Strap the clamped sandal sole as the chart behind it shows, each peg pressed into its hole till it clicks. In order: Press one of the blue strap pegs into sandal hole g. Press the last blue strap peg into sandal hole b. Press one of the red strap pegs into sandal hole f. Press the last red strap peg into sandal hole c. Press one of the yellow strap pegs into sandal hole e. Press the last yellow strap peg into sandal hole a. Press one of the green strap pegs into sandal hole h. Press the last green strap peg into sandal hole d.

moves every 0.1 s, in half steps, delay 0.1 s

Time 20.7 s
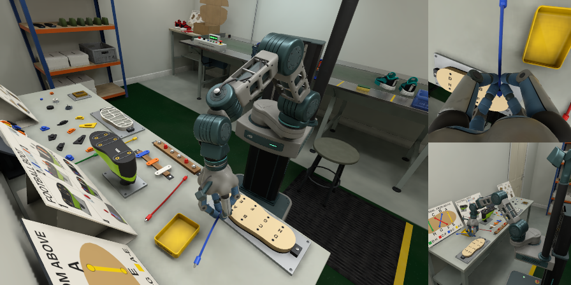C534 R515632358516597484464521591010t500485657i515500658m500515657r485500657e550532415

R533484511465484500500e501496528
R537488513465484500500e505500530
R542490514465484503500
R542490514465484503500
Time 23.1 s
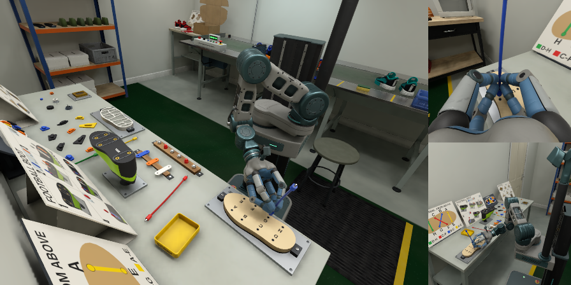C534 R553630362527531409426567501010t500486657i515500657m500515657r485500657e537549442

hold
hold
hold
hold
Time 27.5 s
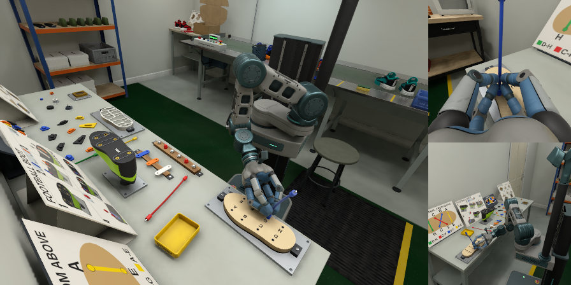C534 R553634363527531409426567501010t500486657i515500657m500515657r485500657e534553442

Rt500497500i501500499m500502500r499500499
Rt500494500i505500500m500505500r495500500
Rt500493500i506500500m500506500r494500500
Rt500493501i507500501m500507501r494500501
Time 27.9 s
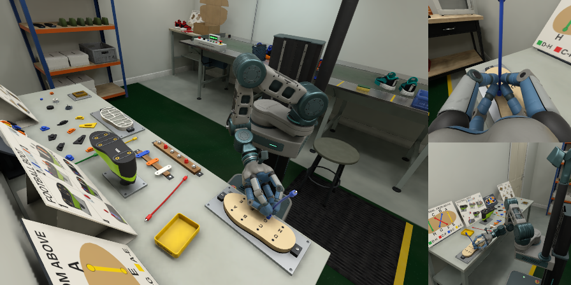C534 R553634363527531409426567501010t500486657i515500657m500515657r484500657e534553442

Rt500495501i505500501m500504501
R502498507504500501500t500499500i502500500r499500500
R499492513509500502500
R497484521513502504500t500501500i499500500
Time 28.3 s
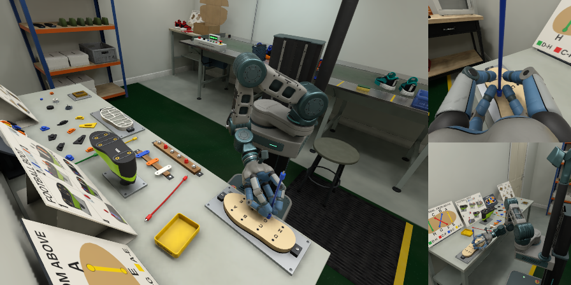C534 R553633363527532409426567501025t500477657i522500658m500522658r478500658e535552442

R495476526520504505500
R495470528524506506500
R497464527526508505500
R497460524528514502500e596418493
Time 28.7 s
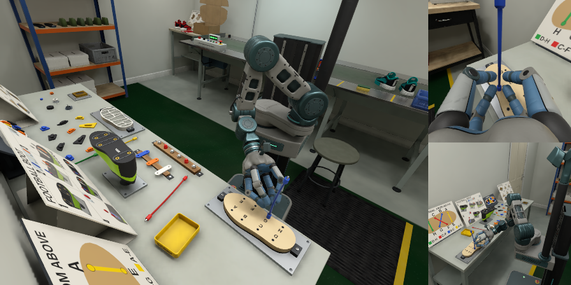C534 R551628367523545414424564512024t500478657i522500657m500522658r479500657e544538444

R497456521530518500500e616428498
R499454518528522502500e622440504
R499452516528524502500e618452508
R499454516528524502500e607466514
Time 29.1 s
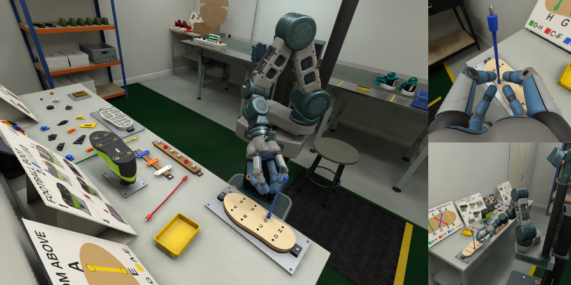C534 R550621372515560421426559532024t500478657i521500657m500522658r479500657e569521446

R499452516528524502500
R499452516528524502500
R498454514530524500500
R499454513527524500500
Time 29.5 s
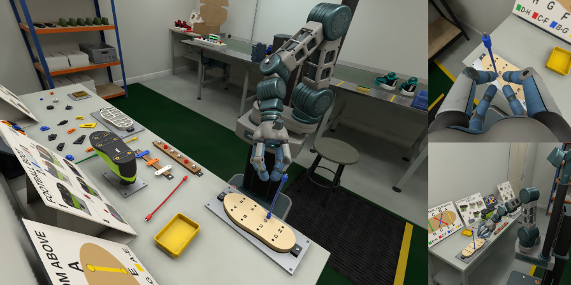C534 R549610375500577436435548559024t500478657i521500657m500522658r479500657e594514452

R502452510527524500500
R510452504527526503500
R515452495527526506500
R524450486524526509500
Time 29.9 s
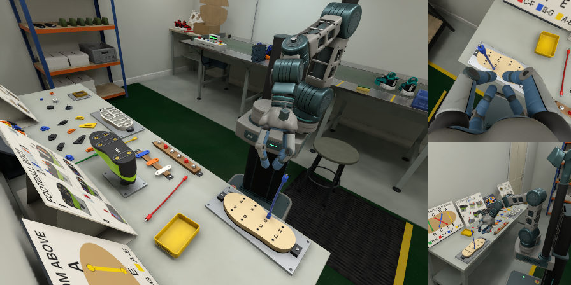C534 R549600377489588454448534578024t500478657i521500657m500522658r479500657e604514458

R529450480522528509500
R534452475520528511500
R534458469522528512500
R534472463522528512500
